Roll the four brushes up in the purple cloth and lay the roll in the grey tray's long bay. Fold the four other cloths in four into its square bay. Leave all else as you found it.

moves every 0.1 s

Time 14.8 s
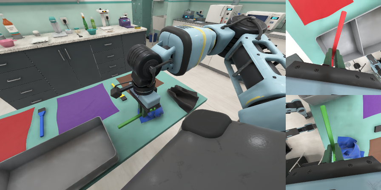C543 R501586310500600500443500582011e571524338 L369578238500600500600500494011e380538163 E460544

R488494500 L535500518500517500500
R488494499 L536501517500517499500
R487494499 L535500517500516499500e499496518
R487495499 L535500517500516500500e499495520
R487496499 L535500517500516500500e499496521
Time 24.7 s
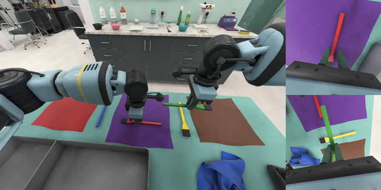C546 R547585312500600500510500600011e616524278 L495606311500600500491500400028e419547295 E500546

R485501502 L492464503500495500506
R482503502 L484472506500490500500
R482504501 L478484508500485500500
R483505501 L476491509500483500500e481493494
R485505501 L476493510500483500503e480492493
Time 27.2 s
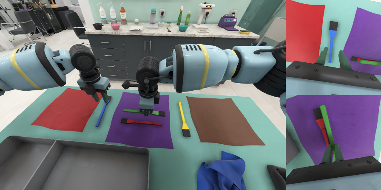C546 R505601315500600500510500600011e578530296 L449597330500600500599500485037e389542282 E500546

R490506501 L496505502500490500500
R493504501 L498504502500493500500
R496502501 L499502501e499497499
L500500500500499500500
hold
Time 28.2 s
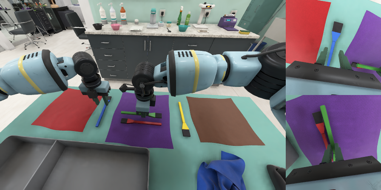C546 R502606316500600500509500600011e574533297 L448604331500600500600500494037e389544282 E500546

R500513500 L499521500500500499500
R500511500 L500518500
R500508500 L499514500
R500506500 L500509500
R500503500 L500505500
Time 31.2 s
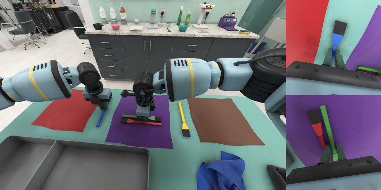C546 R502612316500600500510500600021e574536298 L448613331500600500600500494012e389549281 E500546

R500500500500500500496 L500500500500500500496
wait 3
L500500500500500500497
L500500500500500500497
L500500500500500500497
L500500500500500500497
R500498500 L500499500500500500497
R500489500 L500492500500500500497
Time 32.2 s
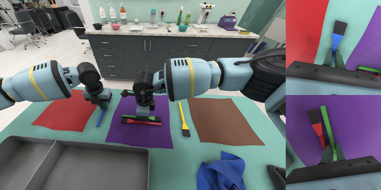C546 R502612316500600500510500600017e574536298 L448613330500600500600500494011e389549281 E500546

R501478500500499500503 L501483500500501500497
R506471500500496500503 L503476498500504500497
R511469499500492500506 L506474496500508500497
R517477499500488500500 L511479494500512500497
R521487499500485500503 L514487493500515501497
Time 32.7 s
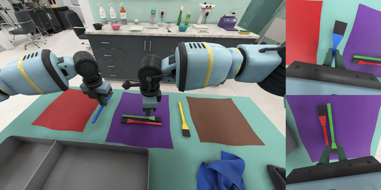C546 R508598316500600500495500600026e579529296 L452601329500600500598500480011e389545282 E500546

R523493499500484500500 L515492492500516500497
R524495499500483499503 L515495492500517500497
R523496499500483499500 L514496492500517500504e506495504
R522497499500483500503 L515496492500517500500
R522497499500483500500e520497492 L515497492500517500500
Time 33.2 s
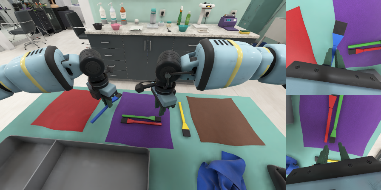C546 R520596315500600500464500593032e591529293 L460598325500600500587500451011e393542284 E500546

R522498499500483500500 L516497492500517500500
R521498499500484500500 L516498491500517500500
R521499499500484499504 L516499491499517501500
R520499500500483499500 L516498492500516500500
R519499500500483499500 L517499493500516500500
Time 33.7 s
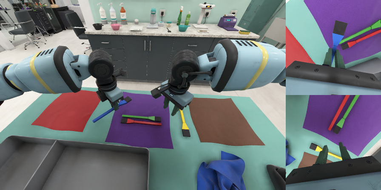C546 R531595315500600500437500578036e601529288 L468597320500600500568500426011e398542287 E500546

R518500500500483500500 L517500493500517500500
R516500500500483500500 L518500492500517500500
R515501500500484500500 L519501492500517500500
R515501500500484499500 L520502492500517500500e516498507
R515501500500483499500 L521503493500517500500
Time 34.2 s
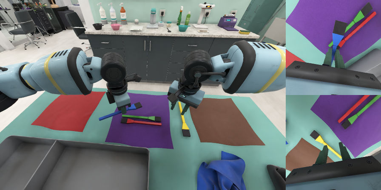C546 R540595314500600500416500554036e609531284 L479598316500600500541500409011e405542291 E500546

R514501499500483500500e510501493 L522503493500517500500
R513502499500484500500e510501493 L523504492500516500500
R512503500500484500500e508501494 L523505492500516500500
R512504500500484499500 L523506493500517499500
R511505500500484499500 L523507493500517499500
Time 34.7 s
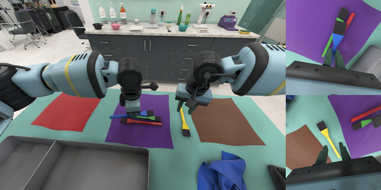C546 R547596314500600500403500526036e614531281 L491600312500600500510500401011e415543294 E500546

R510505500500485500500 L522507494500515500500
R508504500500487500500 L520507495500513500500
R506503500500490500500 L515505496500510500500
R503502500500493500500 L510504496500507500500
R501501500 L505502498
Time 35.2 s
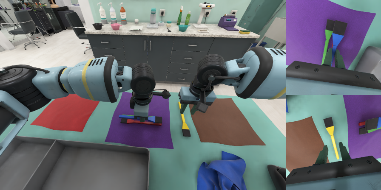C546 R550598314500600500400500507036e617533279 L500603310500600500491500400011e424546296 E500546

hold
hold
R500506500 L500501501
R500511500 L500503501
R500517500 L500506500e500499500
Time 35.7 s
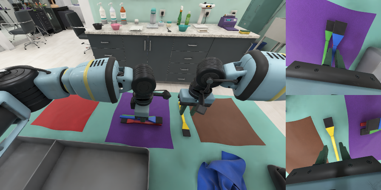C546 R550601314500600500400500507036e617535279 L500604310500600500491500400011e424546296 E500546

R500520500 L500507500501500500500
R500520500 L500507500
R499518500 L499506500
R499513500 L499505500
R500509500 L500503500
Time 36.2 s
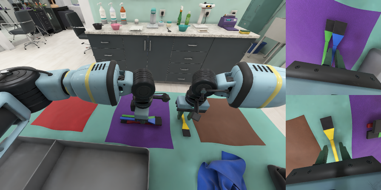C546 R550610314500600500400500507036e616539280 L500607310500600501491501400011e424547296 E500546

R500504500
R500502500
Re498497501
hold
hold
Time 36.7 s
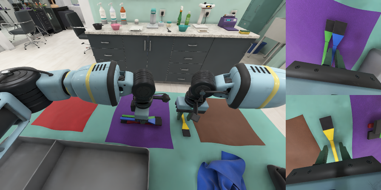C546 R550611314500600500400500507036e616539280 L500608310500600501491501400011e424547296 E500546

L500501500
L500502500
L500503500
L500503500
L500503501
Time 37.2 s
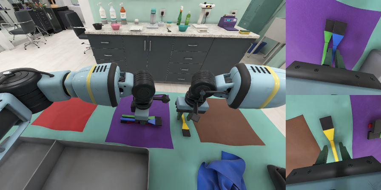C546 R550611314500600500400500507036e616539280 L500609310500600500491500400011e424548296 E500546

L500504501
L500504500
L500503500
L500503500
L500504500
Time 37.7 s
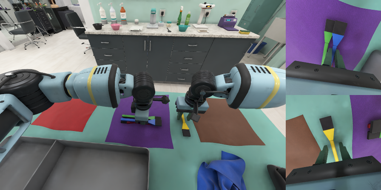C546 R550611314500600500400500507036e616539280 L500610310500600501491501400011e424549296 E500546

L500500500
hold
hold
hold
hold
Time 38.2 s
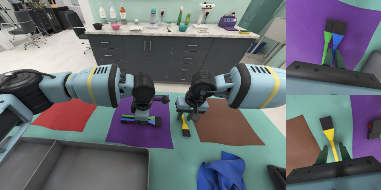C546 R550611314500600500400500507036e616539280 L500610310500600501491501400011e424549296 E500546

hold
R500501500500500500494 L499500500500500500505
L499500500500500500510
R500502500 L500500500
R500502500500500500494
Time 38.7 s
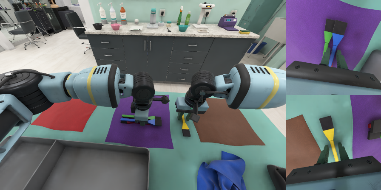C546 R550612314500600500400500507024e616539280 L500610310500600501491501400021e424549296 E500546

R500502500
R500502500500500500494
hold
R500500500500500500494 L500500500500501500497
L500500500500501500497
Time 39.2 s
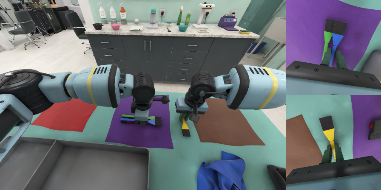C546 R550612314500600500400500507012e616540280 L500610310500600501490501400018e424549296 E500546

R500500500500500500496 L500500500500500500500
hold
hold
hold
R500492500 L500489500
R499483500 L499477499500500500503
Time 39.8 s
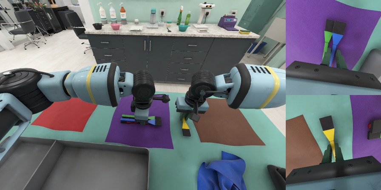C546 R550610314500600500400500507011e616539280 L500607310500600501490501400018e424548296 E500546

R496475500500503500500 L494468498
R492474500500507500500 L487467497
R487480501500512500500 L479473496
R484488502500515500500 L473484495500500500505e473488493
R482493503499517500500 L471491494
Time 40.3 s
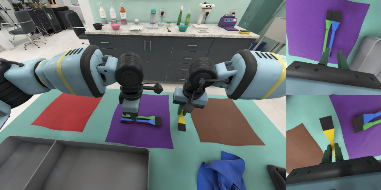C546 R544600315500600500403500526011e613535282 L490594308500600501490501400026e416541294 E500546

R481494503500517500500 L472494494499500500503
R481496502500517500500 L473495494
R482496502500516501500 L473495494
R482497502500516501500 L474496494
R482497501500517500500 L475496495500500500504
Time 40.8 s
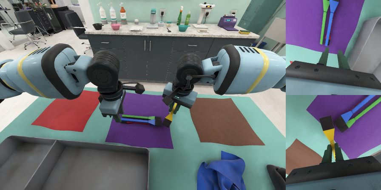C546 R534598316500600500416500555011e605533287 L476591305501600500490500400033e401540289 E500546

R481498501500517500500 L476497495
R481498502500517500500 L476497494
R481499502500517500500 L478498494
R481499501500516501500 L480498494
R481500500500516501500e483492506 L482499494e485496489
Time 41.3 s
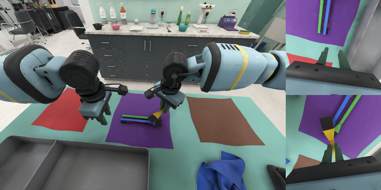C546 R524598317500600500438500578011e596533292 L464590301501600500490500400033e390540282 E500546

R481500500500517500500 L484499495
R481500500500517500500 L485498495
R480501500500517501500 L486498495
R480503500500517501500 L488498495
R480504499500516500500 L488499495
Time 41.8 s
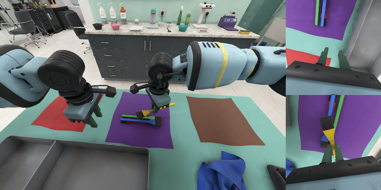C546 R513598317500600500466500594011e586530295 L456589299501600500490500400033e383539276 E500546

R480505499500516500500 L489499495
R479505500500517500500 L489499495
R480506500500517500500 L491499495
R480507499500516500500 L492500495
R481507499500514501500 L493500495
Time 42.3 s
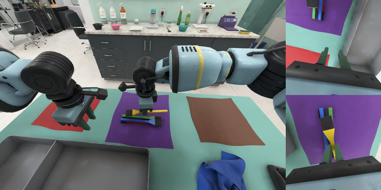C546 R502601316500600500496500600011e576532297 L451588296500600500490500400033e378539272 E500546

R484506500500513501500 L495500496
R488505500500510500500 L497499497
R492504500500507500500e490499501
R496502500 L499500499
R499500500
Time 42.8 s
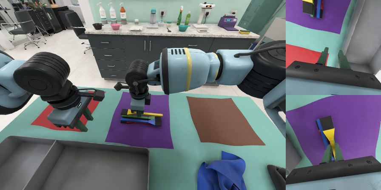C546 R497603316500600500509500600011e570532298 L450588295501600500490500400033e377539270 E500546

hold
R500500500
R500502500
R500509500
R500515501500501500500
R500512501
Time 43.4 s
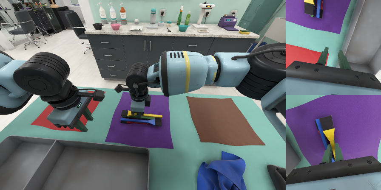C546 R497607316500600500510500600011e570534298 L450588295500600500490500400033e376539270 E500546

hold
hold
hold
hold
R500502500
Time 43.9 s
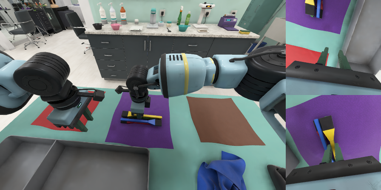C546 R497608316500600500510500600011e570535298 L450588295500600500490500400033e377539270 E500546

R500503500
R500504500
R500503500
R500503500
R500504500
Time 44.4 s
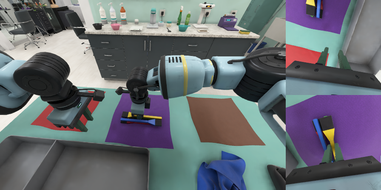C546 R497610316500600500510500600011e569536298 L450588295500600500490500400033e377539270 E500546

R500504500
R500500500
hold
R500499500
hold
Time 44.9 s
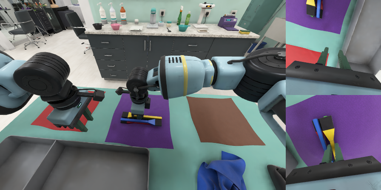C546 R497610316500600500510500600011e569536298 L450588295500600500490500400033e376539270 E500546

hold
hold
R500500500500500500507
hold
R500500500500500500510
R500499500500500499506
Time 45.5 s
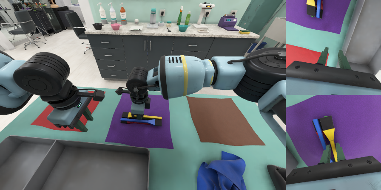C546 R497610316500600500510500600021e569536298 L450588295500600500490500400033e377539270 E500546

hold
R500500500
hold
hold
hold
R500491500 L504501506500500500503
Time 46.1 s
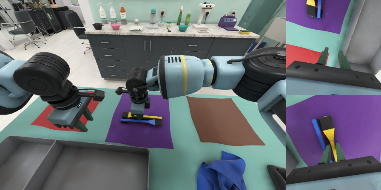C546 R497609316501600500510500600017e569536298 L450588295500600500490500400033e377539270 E500546

R501482499500500500503 L510502512
R505476496 L517505512
R511476492500500501507 L521508509
R520483486 L518508503
R528491480500499500505 L513507497
